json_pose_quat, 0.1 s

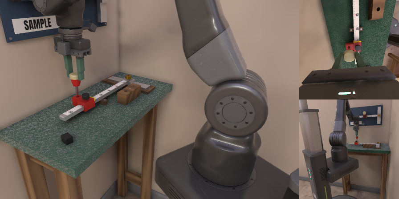R 522 212 976, 0 0 -100, -87 -49 0, 37. Base. Camera -176 396 1241, 73 -51 -45, -55 -83 5
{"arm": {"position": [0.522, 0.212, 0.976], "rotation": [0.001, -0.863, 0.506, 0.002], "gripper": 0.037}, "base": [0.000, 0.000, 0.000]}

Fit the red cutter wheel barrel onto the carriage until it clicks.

{"arm": {"position": [0.522, 0.211, 0.970], "gripper": 0.027}}
